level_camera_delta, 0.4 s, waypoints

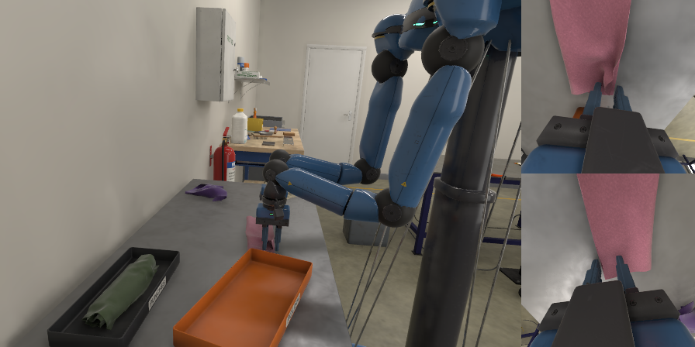R 55 454 1127, -12 99 0, -99 -12 -3, 30. L 55 445 898, 0 100 0, 100 0 -8, 26. Base. Camera 469, 1 24 97, 100 -5 0

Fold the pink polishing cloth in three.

R500501500500500500500 L500500500500500500474 B500500500
